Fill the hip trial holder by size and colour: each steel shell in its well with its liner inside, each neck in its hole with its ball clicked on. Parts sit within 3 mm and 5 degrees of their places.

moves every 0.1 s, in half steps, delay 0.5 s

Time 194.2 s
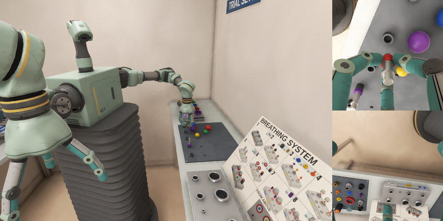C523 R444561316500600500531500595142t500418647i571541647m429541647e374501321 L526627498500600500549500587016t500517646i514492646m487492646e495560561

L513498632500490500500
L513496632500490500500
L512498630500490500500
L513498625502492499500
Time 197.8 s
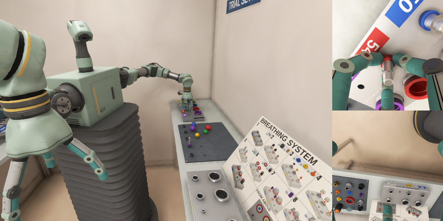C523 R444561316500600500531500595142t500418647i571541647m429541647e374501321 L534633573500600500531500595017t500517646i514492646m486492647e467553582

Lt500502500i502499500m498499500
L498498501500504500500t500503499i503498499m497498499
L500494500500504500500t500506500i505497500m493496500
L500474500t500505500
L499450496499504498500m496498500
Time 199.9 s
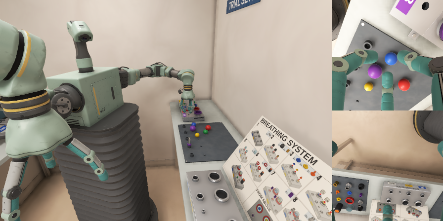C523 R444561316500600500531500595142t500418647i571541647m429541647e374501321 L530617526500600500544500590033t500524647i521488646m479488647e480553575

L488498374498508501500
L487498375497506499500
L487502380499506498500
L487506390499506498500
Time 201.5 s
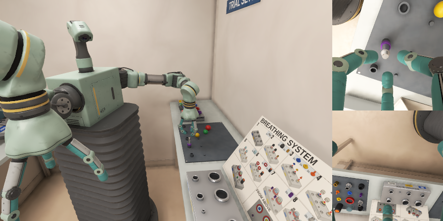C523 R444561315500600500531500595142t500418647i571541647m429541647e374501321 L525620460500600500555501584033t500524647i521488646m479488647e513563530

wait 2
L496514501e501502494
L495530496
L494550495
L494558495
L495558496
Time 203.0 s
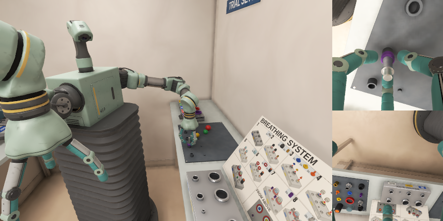C523 R444561315500600500531500595142t500418647i571541647m429541647e374501321 L524635459500600500555500584033t500524647i521488646m479488647e512571528

Lt500495500i496502500m504503500
hold
Lt500495500i496502500m504502500
Lt500495500i496502500m505502500
Lt500495500i496502500m505502500
Lt500495500i496503500m504503500
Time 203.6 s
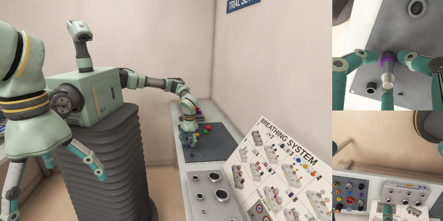C523 R444561315500600500531500595142t500418647i571541647m429541647e374501321 L524637459500600500555501584033t500524647i521488646m479488647e511572528

Lt500499499i499501499m502502499
Lt500493496i492505495m509506495
Lt500488493i485509491m516509490
Lt500484492i482510489m519511488
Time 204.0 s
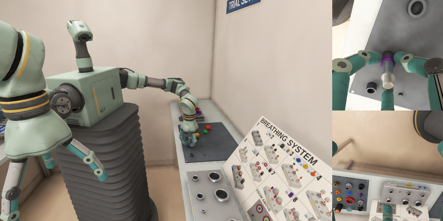C523 R444561315500600500531500595142t500418647i571541647m429541647e374501321 L524637459500600500555501584022t500518647i516490646m483490647e511572528

L499488503t500485493
L499472503500498500500t500486493
L500456514500496500500
L501448536500494500500
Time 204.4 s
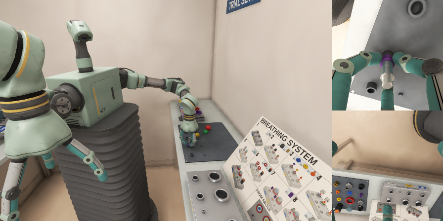C523 R444561315500600500531500595142t500418647i571541647m429541647e374501321 L524637459500600500555501584018t500517647i515491646m485491647e511572528

L505452570500492500500
L509466601500492500500
L512482623500490500500
L513492632500490500500m515508491
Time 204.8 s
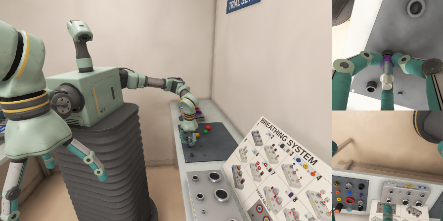C523 R444561315500600500531500595142t500418647i571541647m429541647e374501321 L524636459500600500554501584016t500515646i514492646m486491646e511571529

L513496635500490500500
L512498633500490500500
L512498633502490499500
L513498632502490499500
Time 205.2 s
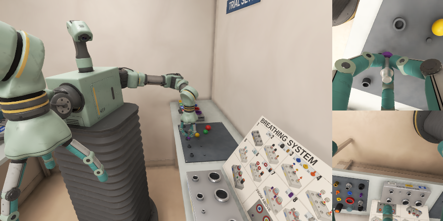C523 R444561315500600500531500595142t500418647i571541647m429541647e374501321 L525628469500600500551500586009t500511644i512494644m489494645e509566538

L513498632500490500500
L513498632500490500500
L513498632500490500500
L513498632502490499500
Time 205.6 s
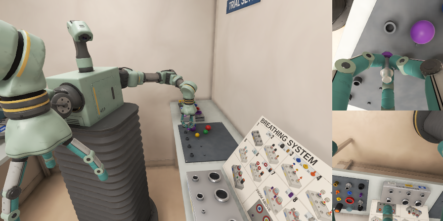C523 R444561316500600500531500595142t500418647i571541647m429541647e374501321 L528627493500600499545501589009t500511644i512494644m489494645e497563557

L512498630502490499500
L512496626502492499500
L509496608500492500500
L509498586500494500500
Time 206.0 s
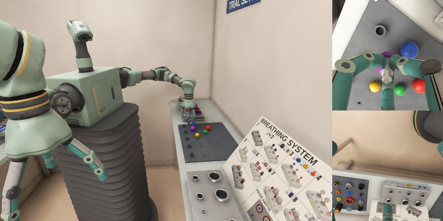C523 R444561316500600500531500595142t500418647i571541647m429541647e374501321 L530627517500600499539501592009t500511644i512494644m489494645e485559571

L504498555
L502496528
hold
L498496501
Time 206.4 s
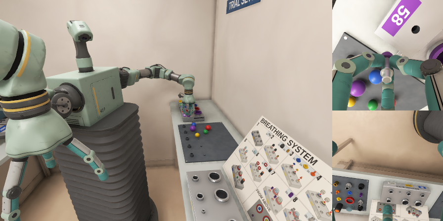C523 R444561316500600500531500595142t500418647i571541647m429541647e374501321 L533627541500600500534500594009t500511644i512494644m489494645e474555578

hold
hold
hold
hold
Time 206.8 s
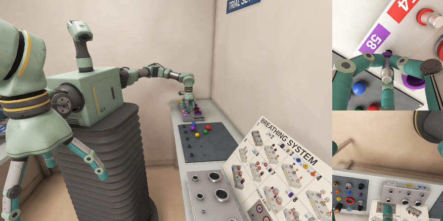C523 R444561316500600500531500595142t500418647i571541647m429541647e374501321 L534627553500600500531501595009t500511644i512494644m489494645e470554580

L496498498
hold
hold
L499496498
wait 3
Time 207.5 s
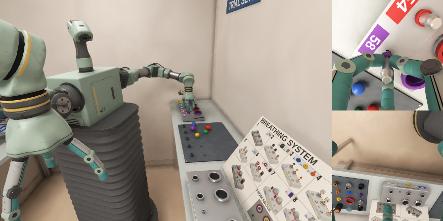C523 R444561316500600500531500595142t500418647i571541647m429541647e374501321 L534627553500600500531500595009t500511644i512494644m489494645e470554580

L498498501
L499498503
L499502503
L500506500
L498510501
L498512501
L497512499
L497510499
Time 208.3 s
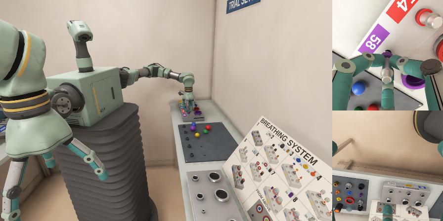C523 R444561316500600500531500595142t500418647i571541647m429541647e374501321 L534627553500600500531500595009t500511644i512494644m489494645e470554580

hold
hold
hold
L497498499500498500500t500493497i489506494m511505494
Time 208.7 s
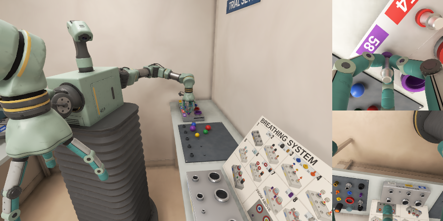C523 R444561316500600500531500595142t500418647i571541647m429541647e374501321 L535629553500600500531500595009t500511644i512494644m489494645e471555580

L497498499500496500500t500498499i497502498m503502498
L500498500500496500500t500501500i501500500m499500500
L500498500500496500500t500502500i502499500m498499500
L499498498500496500500t500503500i503498500m497498500
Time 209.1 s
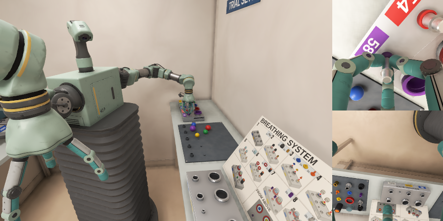C523 R444561316500600500531500595142t500418647i571541647m429541647e374501321 L534631553500600500531500595009t500511644i512494644m489494645e471555580

L496494498500496500500t500505500i504498500m496498500
L495474496500496500500t500512501i509494501m491494501
L497448495500496500500t500511501m491494501
L499426474500494500500t500508501i506496501m493495501
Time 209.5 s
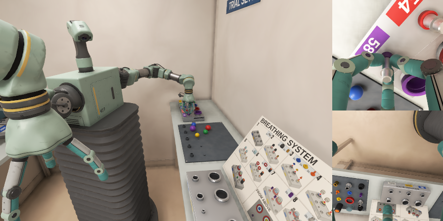C523 R444561316500600500531500595142t500418647i571541647m429541647e374501321 L534631553500600500529500596012t500513645i513493645m487494645e471555580

L501420446500494500500t500504501i503498501
L505438409500492500500
L510462384500492500500i501499501e558504465
L509484369500492500500e570506454
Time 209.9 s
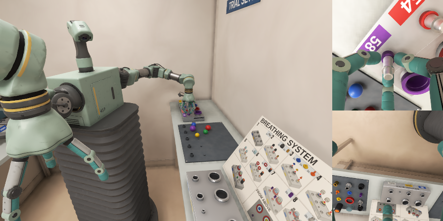C523 R444561316500600500531500595142t500418647i571541647m429541647e374501321 L534629553500600500527500596028t500522645i519490645m481490645e471555580

L510494367500492500500e577514442
L509498365500492500500e576520438
L507498366500492500500e578518429
L507502366500492500500
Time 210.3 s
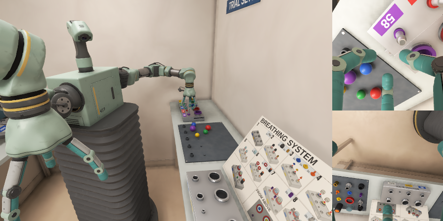C523 R444561316500600500531500595142t500418647i571541647m429541647e374501321 L535617542500600500523500597039t500527646i524487646m476486646e473553579

L508504368500492500500
L507522376498494501500
L506540393497494499500
L503552427499494498500
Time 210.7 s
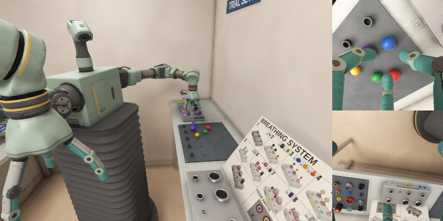C523 R444561316500600500531500595142t500418647i571541647m429541647e374501321 L537616517500600500518500598039t500528646i524486647m476486646e486556569

L502552460
L499534488
L499516498
hold
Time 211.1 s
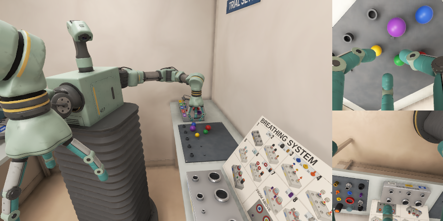C523 R444561316500600500531500595142t500418647i571541647m429541647e374501321 L539618494499600500513500599039t500528646i524486647m476486646e500559555

hold
hold
hold
hold
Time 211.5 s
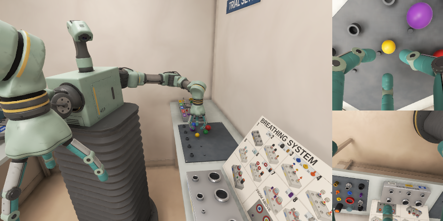C523 R444561316500600500531500595142t500418647i571541647m429541647e374501321 L540627486500600500511500599039t500528646i524486647m476486646e504565547

L498498504
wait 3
L498518501
L499538503
L498554501
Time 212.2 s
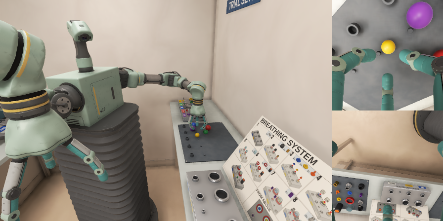C523 R444561316500600500531500595142t500418647i571541647m429541647e374501321 L540627486500600500511500599039t500528646i524486647m476486646e504566547

L499556503
L498550501
L498538501
L498520501
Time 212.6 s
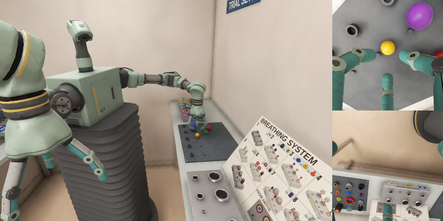C523 R444561316500600500531500595142t500418647i571541647m429541647e374501321 L540629486500600500511500599039t500528646i524486647m476486646e504566547

hold
L498498501
hold
hold
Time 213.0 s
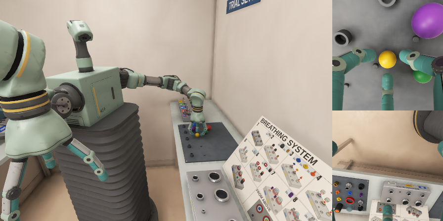C523 R444561316500600500531500595142t500418647i571541647m429541647e374501321 L540639487500600500511500599039t500528646i524486647m476486646e503571546

Lt500496500i495502500m503502501
hold
Lt500495500i495503500m504502500
Lt500496500i495503500m505503500
Lt500496500i496503500m505503500
Lt500496500i495503500m504503500
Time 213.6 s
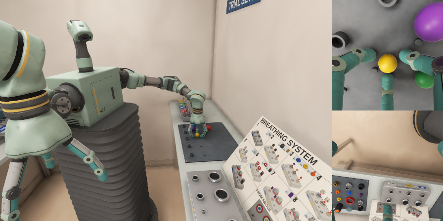C523 R444561316500600500531500595142t500418647i571541647m429541647e374501321 L540641487500600500511500599039t500527646i524486647m476486646e503573546

Lt500500501i499501500m505503500
Lt500496498i494504497m506503497
Lt500491496i489507494m511506494
Lt500487494i484509491m515508491
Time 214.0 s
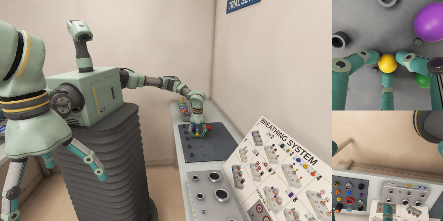C523 R444561316500600500531500595142t500418647i571541647m429541647e374501321 L540641487500600500511500599027t500522646i518489647m481489647e503573546

L498490501m514508492
L498474501
L498450504t500489495
L498428508
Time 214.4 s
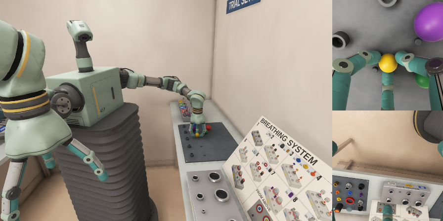C523 R444561316500600500531500595142t500418647i571541647m429541647e374501321 L540640487500600500511500599023t500521647i517491647m483491647e503573546

L496412522
L492402542
L489410568
L486432595
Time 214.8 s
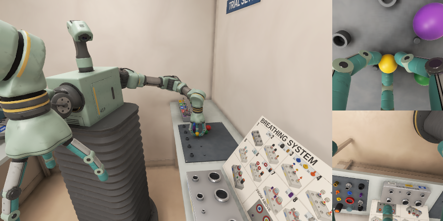C523 R444561316500600500531500595142t500418647i571541647m429541647e374501321 L540638487500600500511500599022t500520646i516491646m484491646e503572546

L484458613
L482480622498502501500
L483492623
L482498625
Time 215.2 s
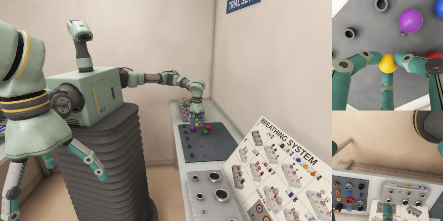C523 R444561315500600500531500595142t500418647i571541647m429541647e374501321 L539623491501600500511500599022t500520646i516491646m484491646e502564550

L483498623i484507492m512509493
L482498625503500501500
L482498625
L482498625
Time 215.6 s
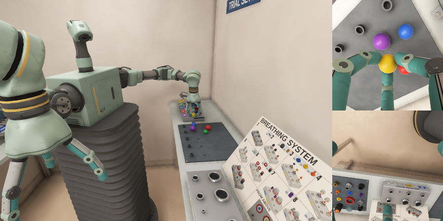C523 R444561316500600500531500595142t500418647i571541647m429541647e374501321 L537615511500600499511501599022t500520646i516491646m484491646e492558564

L482498625500502500500
L482498625
L482498625i486509492m514508493
L483498623
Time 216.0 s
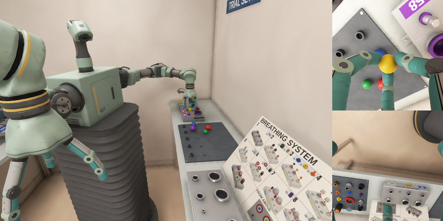C523 R444561316500600500531500595142t500418647i571541647m429541647e374501321 L534615534500600500512500599022t500519646i515491646m483491646e479554575

L483498623
L483498623
L481498620502502499500
L482500617
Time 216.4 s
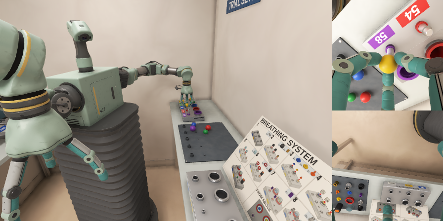C523 R444561316500600500531500595142t500418647i571541647m429541647e374501321 L530616557500600500513500599022t500519646i515490646m483491646e466551582

L485506601
L487510577
L491512547
L494506523
